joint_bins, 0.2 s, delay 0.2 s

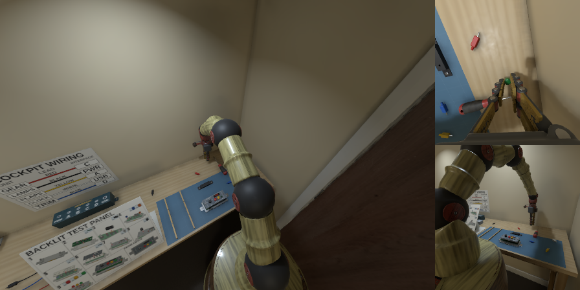R joints 7 39 27 65 0 48 91, 736 -82 909, 0 0 -100, 99 -14 0, 14. Torso joints 277. Base. Camera 56 155 1771, 64 -30 -71, -43 -90 0

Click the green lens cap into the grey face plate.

128 100 141 159 129 113 131 16 128 128 128 128
